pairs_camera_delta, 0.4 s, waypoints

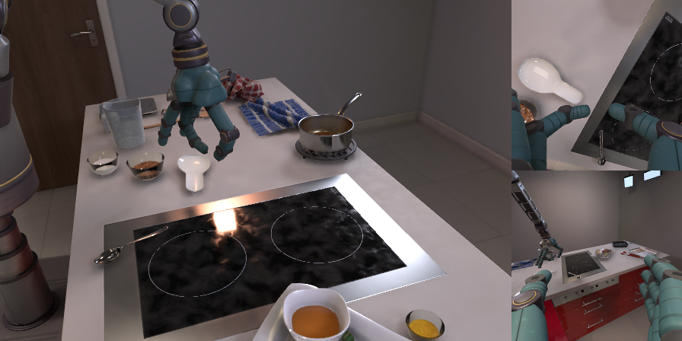R -835 -34 669, 99 11 -3, -8 56 -83, 202, tips 0 -119 232, 37 116 235, 0 116 235, -37 116 235. L -117 -42 1127, 13 89 44, 69 24 -69, 37, tips 0 40 213, 37 -164 207, 0 -25 211, -37 -164 206. Camera 633, -6 -87 -49

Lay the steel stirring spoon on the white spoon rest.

R: position x=+0 y=+0 z=+0 rotation rx=+0.0 ry=-0.1 rz=-0.1 | L: position x=-67 y=+61 z=-55 rotation rx=+4.1 ry=-2.8 rz=+3.9 grip=-11 thumb thumb_x=+0 thumb_y=-9 thumb_z=-5 middle middle_x=+0 middle_y=+1 middle_z=+0 ring ring_x=+0 ring_y=+0 ring_z=+0
